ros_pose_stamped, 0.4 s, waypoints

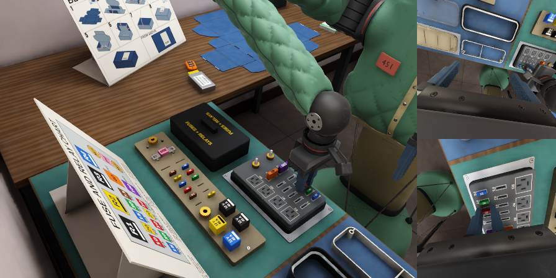R 569 47 55, 0 0 -100, 100 -2 0, 18. L 615 283 279, 0 0 -100, 0 -100 0, 110. Camera 1098 323 686, -47 -57 -68, -79 61 3
right_pose: {position: {x: 0.5694, y: 0.0473, z: 0.0553}, orientation: {x: 0.716, y: 0.698, z: -0.002, w: 0.000}}
right_gripper: {position: 0.0177}
left_pose: {position: {x: 0.6149, y: 0.2828, z: 0.2789}, orientation: {x: -1.000, y: -0.001, z: 0.001, w: 0.000}}
left_gripper: {position: 0.1100}

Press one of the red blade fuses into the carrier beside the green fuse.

right_pose: {position: {x: 0.5685, y: 0.0468, z: 0.0350}, orientation: {x: 0.716, y: 0.698, z: -0.002, w: 0.000}}
right_gripper: {position: 0.0097}
left_pose: {position: {x: 0.6143, y: 0.2826, z: 0.2792}, orientation: {x: -1.000, y: -0.001, z: 0.001, w: 0.000}}
